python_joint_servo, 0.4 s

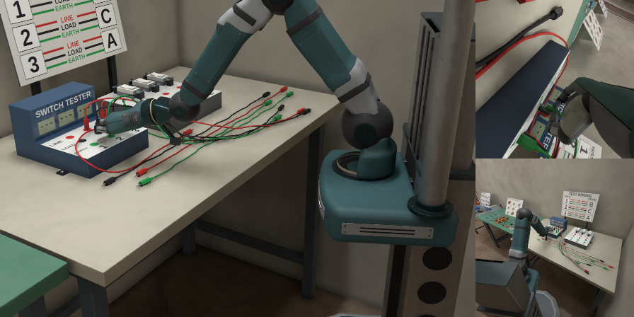R joints 9 29 118 -43 -79, 691 -126 86, 65 -70 -30, 73 68 0, 1, tips 16 35 106, 18 57 108, 6 45 63. Torso joints 477. Base. Camera 203 1272 667, 10 -90 -43, -99 -11 -1
arm.servo_j([0.150, 0.502, 2.058, -0.745, -1.378])
arm.gripper.move(0.001)
arm.move_thumb(0.016, 0.035, 0.106)
arm.move_index(0.018, 0.057, 0.108)
arm.move_middle(0.006, 0.045, 0.063)
torso.move(0.477)
base.move(0.000, 0.000, 0.000)

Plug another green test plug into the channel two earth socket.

arm.servo_j([0.154, 0.479, 2.055, -0.718, -1.379])
arm.gripper.move(0.000)
arm.move_thumb(0.020, 0.050, 0.098)
arm.move_index(0.022, 0.041, 0.097)
